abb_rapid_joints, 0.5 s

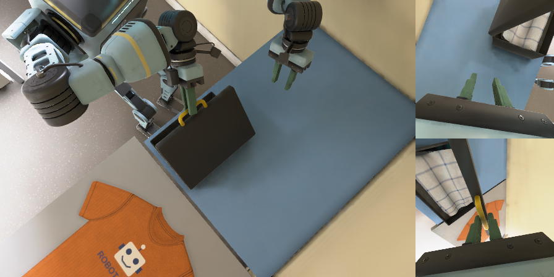R joints 153 24 -107 111 -95 106 11, 507 -173 1078, 44 -52 -73, 78 -19 60, 15. L joints 121 19 -82 62 -80 80 -55, 654 73 985, 9 -37 -92, -98 10 -14, 36. Torso joints 381. Base. Camera 783 -400 1829, -24 23 -94, 82 56 -7
T_ROB_R: MoveAbsJ [152.5,23.6,-106.7,111.0,-94.6,105.9,10.6], vmax, fine, tool0;
T_ROB_R: g_MoveTo 15.4;
T_ROB_L: MoveAbsJ [121.3,19.4,-81.6,62.1,-79.8,80.4,-54.9], vmax, fine, tool0;
T_ROB_L: g_MoveTo 36.2;
Set_torso [380.8];
Set_base [0.0,0.0,0.0];

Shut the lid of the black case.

T_ROB_R: MoveAbsJ [151.4,15.6,-112.7,127.4,-95.0,104.7,37.7], vmax, fine, tool0;
T_ROB_L: MoveAbsJ [121.3,19.2,-81.7,61.9,-79.8,80.4,-55.0], vmax, fine, tool0;
Set_base [0.1,0.0,0.0];
